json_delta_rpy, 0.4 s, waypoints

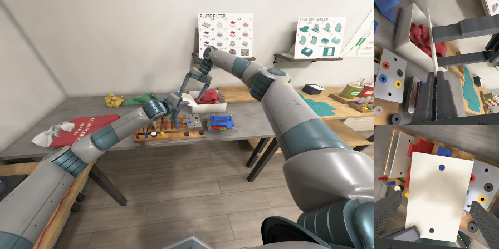R 794 -260 230, 3 46 -89, 1 -89 -46, 120. L 726 -220 230, 57 -74 -35, -4 -45 89, 3. Base. Head -18 41. Camera 138 -28 612, 72 -24 -66, -31 -95 0

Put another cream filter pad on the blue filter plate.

{"right": {"position": {"x": -0.1, "y": 3.8, "z": -6.9}, "rotation": {"roll": 0.0, "pitch": 0.1, "yaw": -0.1}, "grip": 0.86}, "left": {"position": {"x": 0.0, "y": 0.2, "z": 0.1}, "grip": 0.00}, "base": {"forward": -0.1, "left": 0.0, "turn_left": 0.0}}
